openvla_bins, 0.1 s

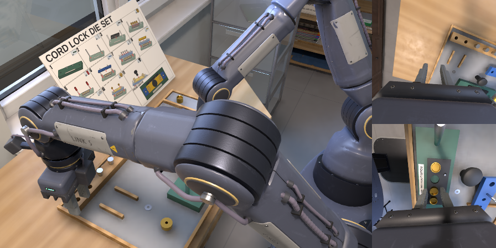R 57 86 924, 0 74 67, -94 -24 26, 32. L -211 151 698, 0 74 67, 25 -65 72, 32. Base. Camera 740, 0 -74 -67

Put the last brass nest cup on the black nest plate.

127 122 127 128 129 128 81 128 128 128 128 128 128 74 128 128 128
